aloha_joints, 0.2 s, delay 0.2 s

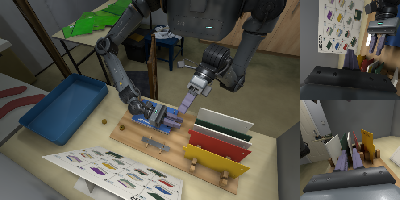R joints 53 34 -90 87 -1 37 -126, 473 68 127, 0 100 -1, 100 0 -3, 19. L joints 10 0 -23 134 3 -94 104, 495 79 259, 72 -25 -65, -67 0 -74, 0. Torso joints 412. Base. Camera 817 141 704, -55 -33 -77, -43 90 -7
[0.177, 0.005, -0.397, 2.336, 0.059, -1.637, 1.822, 0.00, 0.925, 0.592, -1.563, 1.511, -0.020, 0.649, -2.192, 0.21, 0.412, 0.000, 0.000, 0.000]

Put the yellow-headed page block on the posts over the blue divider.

[0.176, 0.003, -0.395, 2.336, 0.059, -1.637, 1.819, 0.00, 0.923, 0.562, -1.571, 1.490, -0.007, 0.646, -2.224, 0.21, 0.412, 0.000, 0.000, 0.000]
